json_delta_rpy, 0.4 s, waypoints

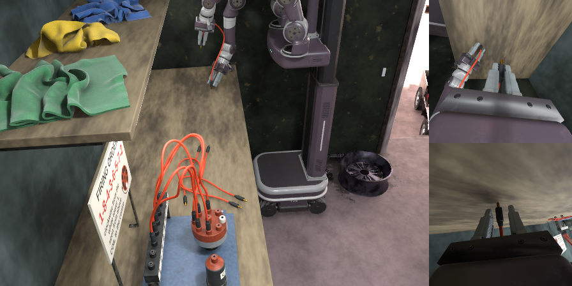R 461 -81 853, 48 49 -73, -69 73 3, 34. L 501 26 1145, 24 -21 -95, 97 3 23, 14. Base. Camera 444 1864 1831, 1 -81 -58, -100 3 -6

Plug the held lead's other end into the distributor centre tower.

{"right": {"position": {"x": -0.4, "y": -0.7, "z": 0.6}, "rotation": {"roll": 0.0, "pitch": -0.1, "yaw": 0.0}, "grip": 0.00}, "left": {"position": {"x": -0.4, "y": -0.3, "z": 0.3}, "rotation": {"roll": -0.1, "pitch": 0.0, "yaw": 0.0}, "grip": 0.00}, "base": {"forward": 0.0, "left": -0.1, "turn_left": 0.0}}
